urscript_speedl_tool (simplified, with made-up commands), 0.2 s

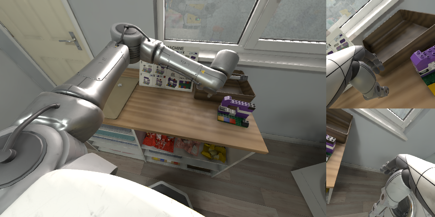R 594 285 105, 0 100 0, 63 0 78, 104, tips 9 -10 133, 25 112 135, 7 113 135, -11 113 131. L 254 383 465, 1 100 0, -26 0 -97, 42, tips 14 -21 134, 25 -79 135, 7 -80 135, -11 -44 70. Base. Head 24 48. Camera 533, 0 74 67, 100 0 0

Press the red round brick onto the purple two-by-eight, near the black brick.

right: speedl(in_tool([-0.002, 0.000, 0.000, 0.00, 0.00, 0.00]), a=5)
right: rq_move(0)
right: set_thumb([0.000, 0.000, 0.000])
right: set_index([0.000, 0.000, 0.000])
right: set_middle([0.000, 0.000, 0.000])
right: set_ring([0.000, 0.000, 0.000])
left: speedl(in_tool([-0.234, 0.029, 0.018, 0.03, -0.01, -0.17]), a=5)
left: rq_move(150)
left: set_thumb([0.000, 0.000, 0.000])
left: set_index([0.000, 0.000, 0.000])
left: set_middle([0.000, 0.000, 0.000])
left: set_ring([0.000, 0.000, 0.000])
set_base([0.000, 0.000, 0.00])
set_head([0.00, 0.00])
